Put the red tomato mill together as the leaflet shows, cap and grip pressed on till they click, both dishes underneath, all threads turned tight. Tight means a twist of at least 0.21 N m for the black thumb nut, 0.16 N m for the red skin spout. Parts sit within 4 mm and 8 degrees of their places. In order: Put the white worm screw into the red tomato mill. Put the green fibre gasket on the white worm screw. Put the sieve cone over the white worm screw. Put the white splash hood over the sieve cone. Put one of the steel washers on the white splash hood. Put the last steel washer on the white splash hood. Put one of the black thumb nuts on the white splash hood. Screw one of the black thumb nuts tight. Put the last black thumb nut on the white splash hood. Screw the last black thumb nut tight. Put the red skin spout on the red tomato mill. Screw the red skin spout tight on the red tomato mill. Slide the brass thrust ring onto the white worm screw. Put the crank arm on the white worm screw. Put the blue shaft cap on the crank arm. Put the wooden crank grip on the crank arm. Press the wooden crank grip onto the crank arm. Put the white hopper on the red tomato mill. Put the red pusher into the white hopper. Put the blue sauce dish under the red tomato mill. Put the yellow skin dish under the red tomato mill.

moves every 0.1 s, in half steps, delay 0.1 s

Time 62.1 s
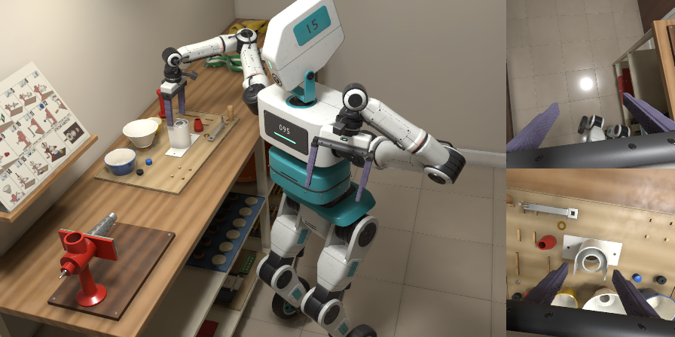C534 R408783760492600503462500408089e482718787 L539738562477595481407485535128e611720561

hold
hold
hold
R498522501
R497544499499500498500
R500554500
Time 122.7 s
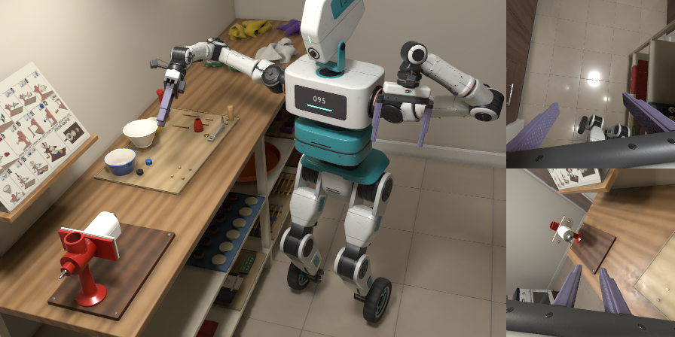C534 R407745685472557423486577562036e450731803 L594738619483595476402485510128e664720637

hold
hold
R499498523506496505500
R499496551513494508500
R499494576518490511500
R499494595523486512500
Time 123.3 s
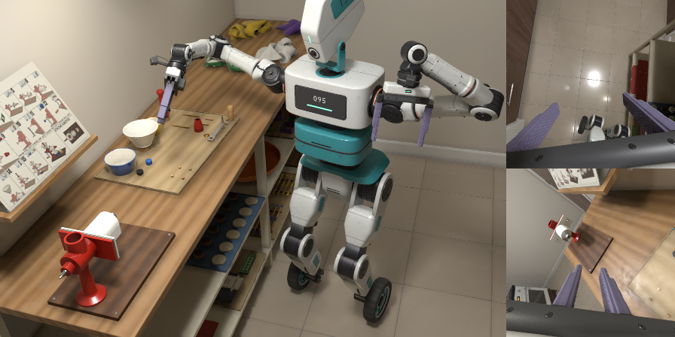C534 R406744690472560425482574565036e454728806 L594738619483596476402485510128e664720637

R498496606525482513500
R498498608526482515500
R497500610527482512500
R497502610527480512500
R495504611526480510500
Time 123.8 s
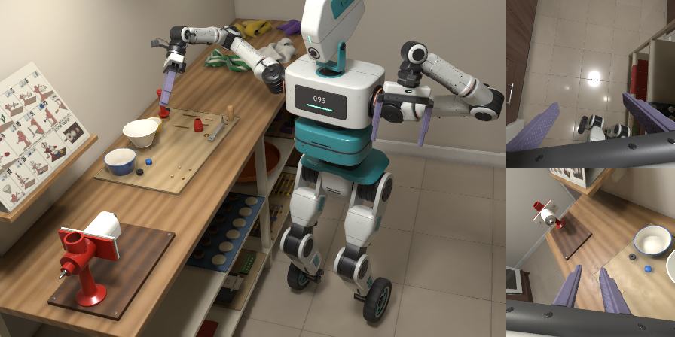C534 R406743718474572435463554575036e466724816 L594738619483596476402485510128e664720637

R493506611526480510500
R493510611526478510500e518502511
R493512609526478509500e516506510
R491516610526478509500
R491518610526478509500
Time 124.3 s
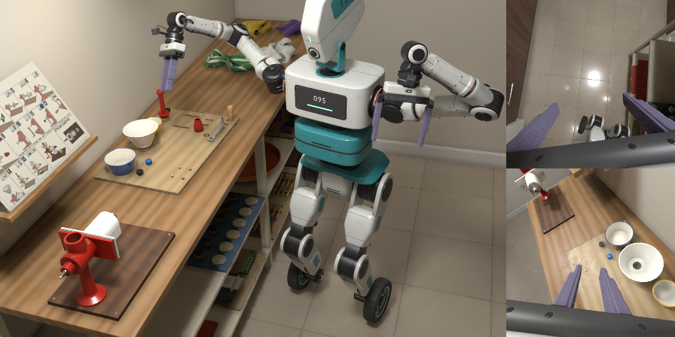C534 R404744748478582448442532575036e474725821 L594738619483596476402485510128e664720637

R489520611525478507500
R488524609527476504500
R486528607527476504500
R486532607524476503500
R485536605523476501500e499488496
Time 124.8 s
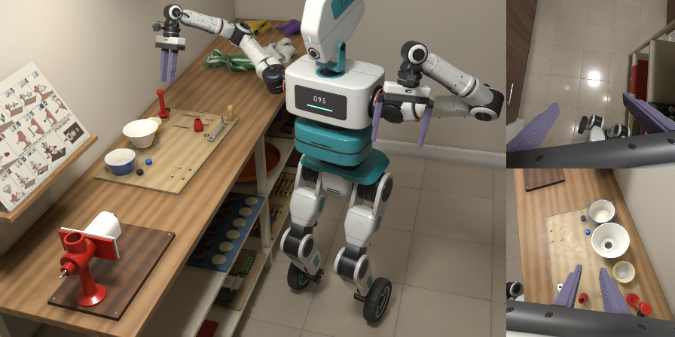C534 R401750778482591463425512565036e477724822 L594738619483595476402485510128e664720637

R482540602523476501500e496480493
R480544601523474501500
R479550599523474501500
R477558593523474499500
R475564588522474497500
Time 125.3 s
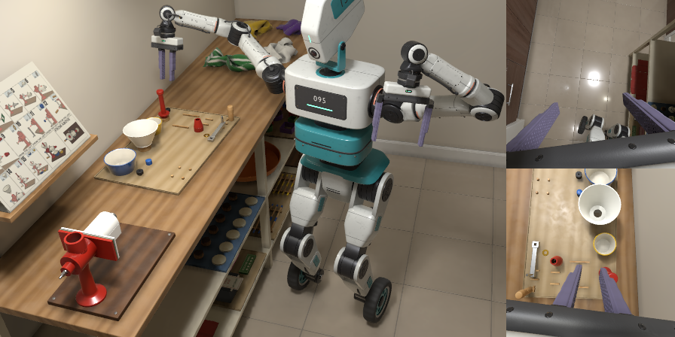C534 R397762806489597478411500546036e475722821 L594738619483595476402485510128e664720637

R472572578522474495500
R472578570521472493500
R473586559521472493500
R473592548519476494500
R478594530513484496500
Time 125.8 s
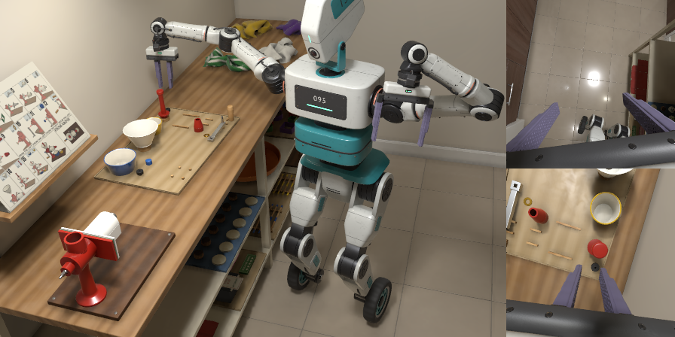C534 R390782827497600493402499521036e464727815 L594738619483595476402485510128e664720637

R484590516508492498500
R492574507
R498552501
R500526500
R500508500
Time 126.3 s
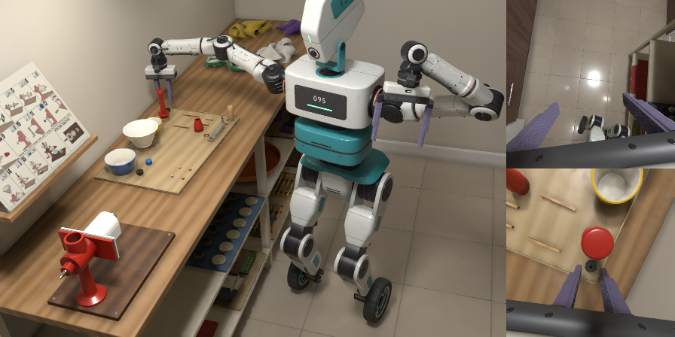C534 R387803831500600499401500514036e459734813 L594738619483596476402485510128e664720637

hold
R500500500502500499500
hold
hold
R497514499
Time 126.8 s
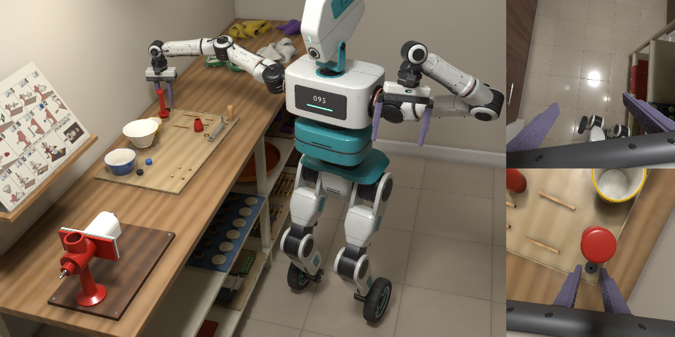C534 R387804831500600500401500514036e459734813 L594738619483595476402485510128e664720637

R497528499499498503500
R497534499
R500532500500500500500
R499520498
hold
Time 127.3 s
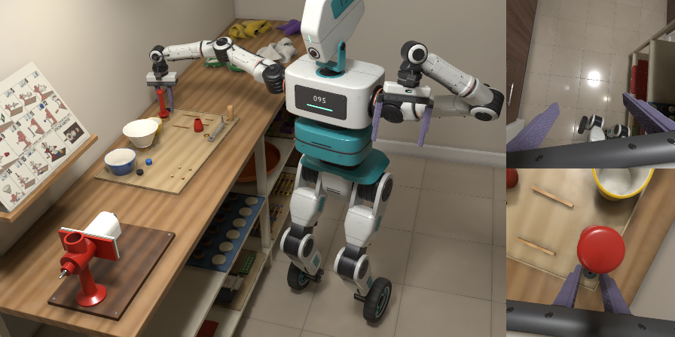C534 R386811831500600500401500513036e459735813 L594738619483595476402485510128e664720637

hold
R501498502500500500464
hold
R500500500
hold
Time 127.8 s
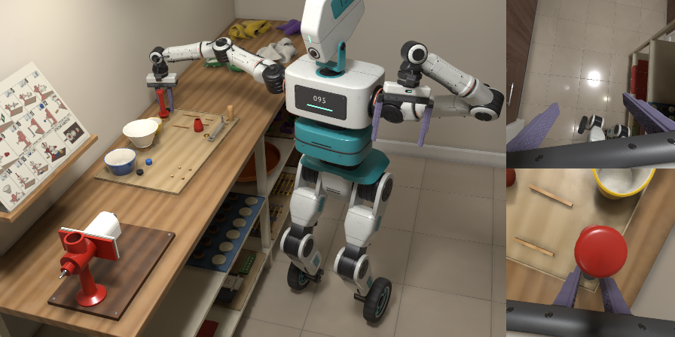C534 R386812831500600500401500513028e459736813 L594738619483595476402485510128e664720637

hold
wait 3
R500480500
R506456498
R524438490e533480523
R543432478497498499500
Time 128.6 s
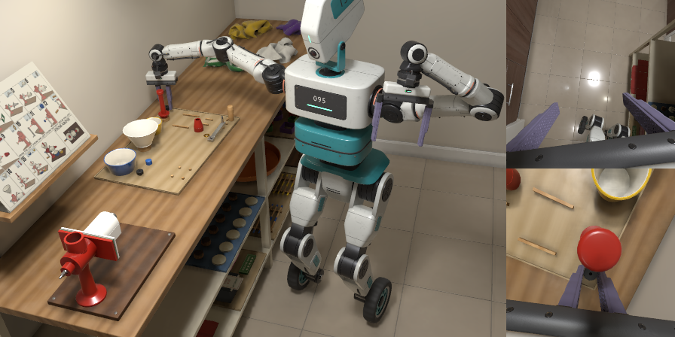C534 R387807831500600500401500513027e460734813 L594738619483596476402485510128e664720637

R559440460495494497500
R566452443491488497500
R566462431488484495500
R562468419484480495500
R556472411482480495500
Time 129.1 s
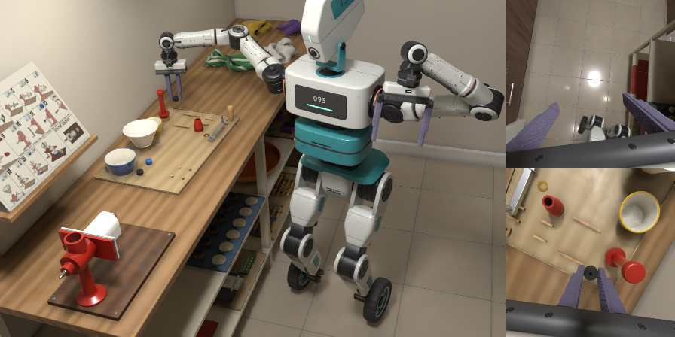C534 R402792819501600496400501505027e476726823 L594738619483596475402485509128e664720637

R553474408482480495500e531504513
R545478404482478497500e520512510
R539480399480478498500e511514507
R534482397479480498500
R532482395479480498500
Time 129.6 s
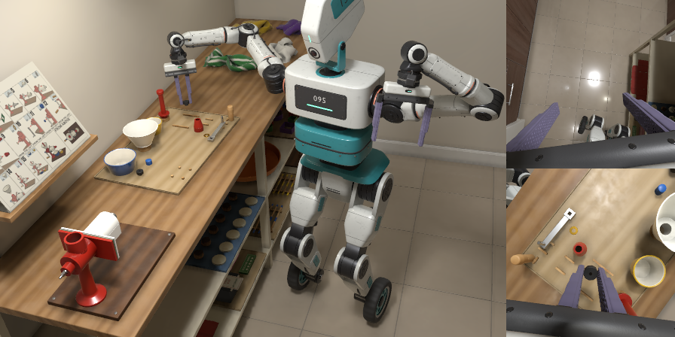C534 R415785794505598481401502485027e484727826 L594738619483596476402485510128e664720637

R529484394479478500500
R525484393479478500500
R520486397480482502500
R518488404480484502500
R516490424482486504500
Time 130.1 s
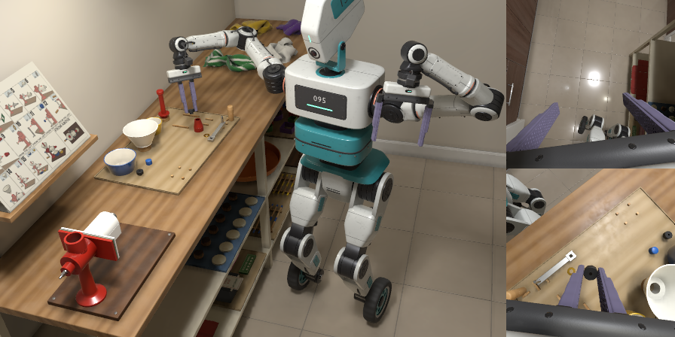C534 R422781768509594467405498468027e481730825 L594738619483595476402485510128e664720637

R510492446486490502500
R504496472
R501498491497498499500
R500500500
hold
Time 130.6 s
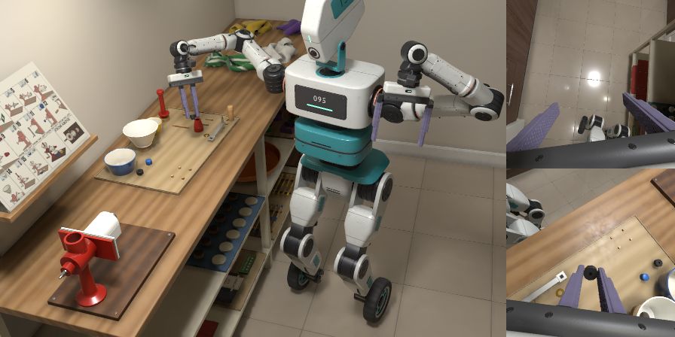C534 R425779753511590457409492460027e478732825 L594738619483595476402485510128e664720637

hold
hold
R500500500 B503500503
B512500512
B524501526
R498502494 L499502496 B537501539
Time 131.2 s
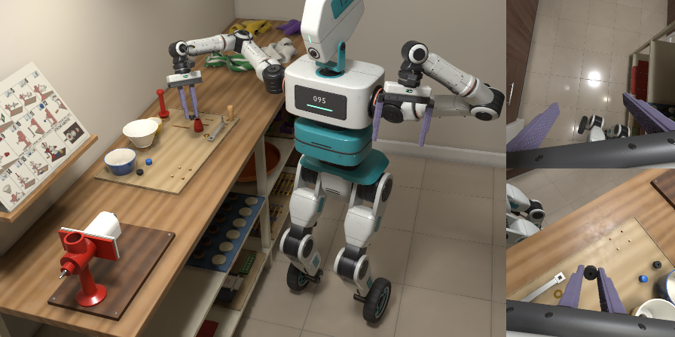C534 R424779750512590457409492458027e476732822 L595737619483595475401485508128e664720637

B547502549
R499500496 B554503557
B559503564
R501500497 B562504567
R499500498 L502500499 B563504567
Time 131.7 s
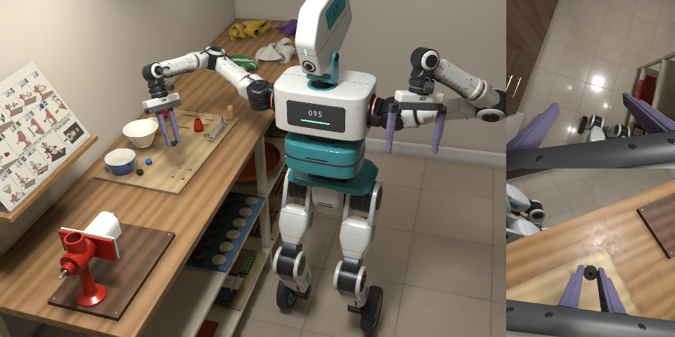C534 R410779699520590461419492441027e447732780 L603738603489595472402485489128e668720635

B560504564
B554503559
R501500502499500503500 L501500502 B547502551
B537501540
B526501528
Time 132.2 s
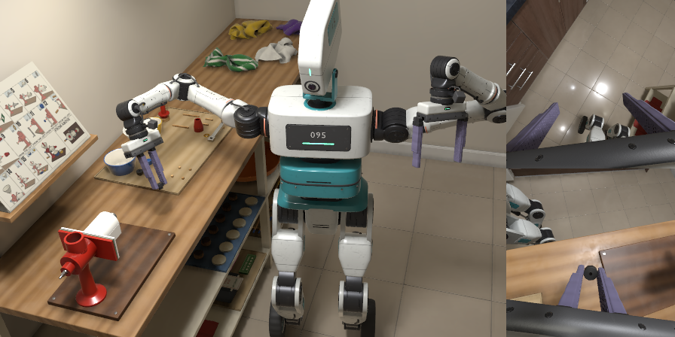C534 R407779635528590467435492424027e423732722 L617738587495596471407485466128e673720634

R499498504 L499498503 B514501515
R500498506 L499498503 B504500502
B500500491
B502500481
B505500472
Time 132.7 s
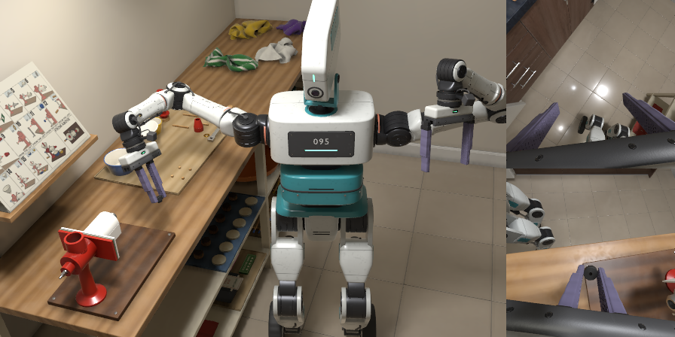C534 R408779623529590467439492421027e421732710 L620737584497595470409485462128e673720632

R500500500 L499502496 B506499463
R499500503 B507499455
L498500501 B509500448
L499500498 B510500441
B511499434
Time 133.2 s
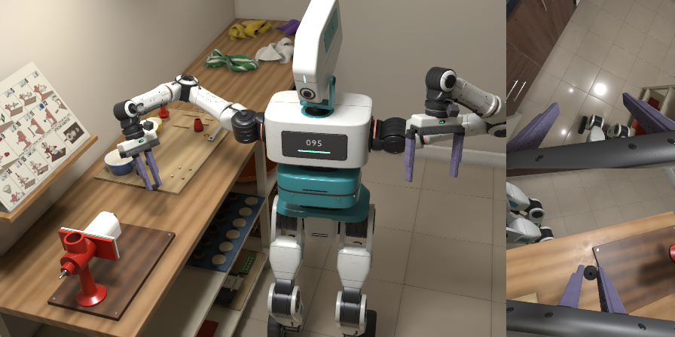C534 R402779641524590463428491432027e428732725 L605738570492595471404485476128e666720609

R499500503 B511499429
B512499426
L500500500 B512499423
B512499421
B512499420
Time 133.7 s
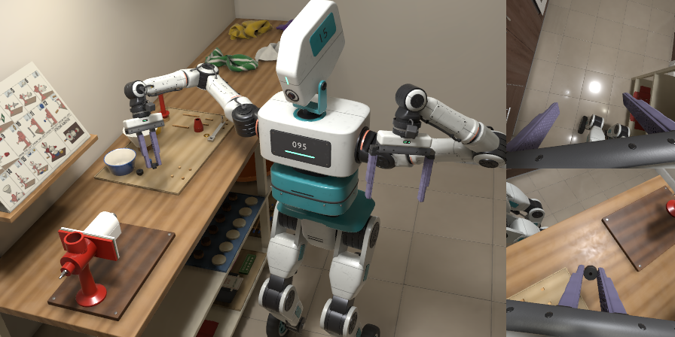C534 R398779674513590458412491454027e447732748 L574738550485596475401485503128e643720572

B512499421
B512500422
B512500425
B511499430
B510499435
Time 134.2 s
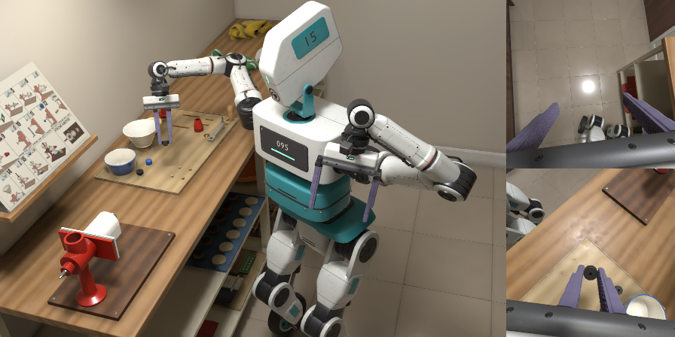C534 R404779710500590456402491482027e473732766 L536738539478596480407485533128e609719540

B509499441
B508500447
R499500498 B507500455
B506500464
L502500499 B505500473
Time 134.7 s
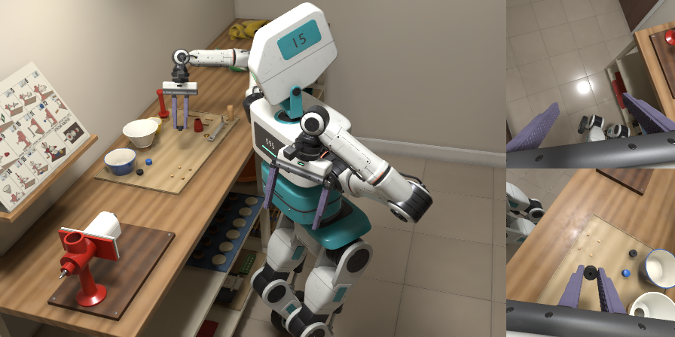C534 R416779734491590457400491504027e495732774 L507738539474596486416485552128e578719524

B503500482
R499500498 L502500499 B501500491
R499500498
hold
hold
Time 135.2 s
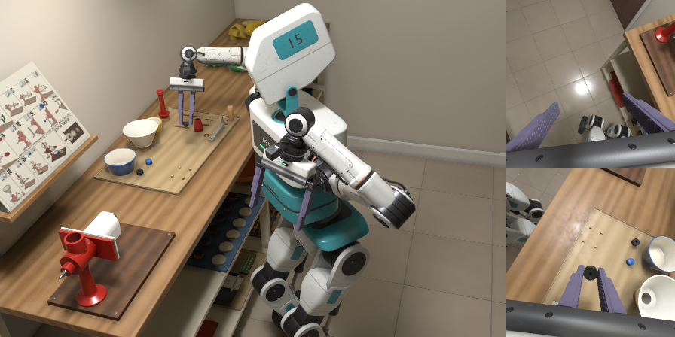C534 R419779740488590458401492510027e501732776 L500738540473596487419485557128e569720521

hold
R491500480
R482500455499498503500
R470498432494492506500
R460496414487488512500
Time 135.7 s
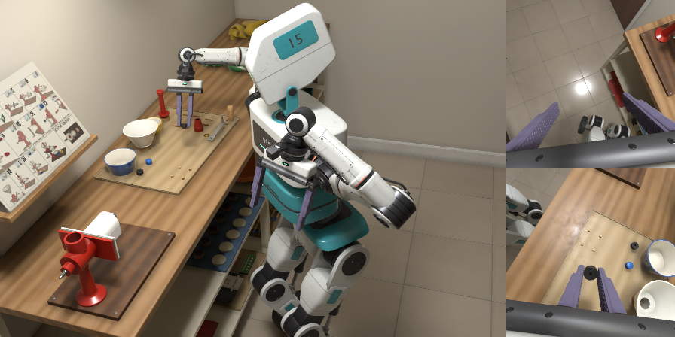C534 R417779735488590458401491509027e498732776 L500738540473595487419485557128e570720521

R453498404482486516500
R450498403481484519500
R450496401479482521500
R450496401480484523500
R450494403481486525500
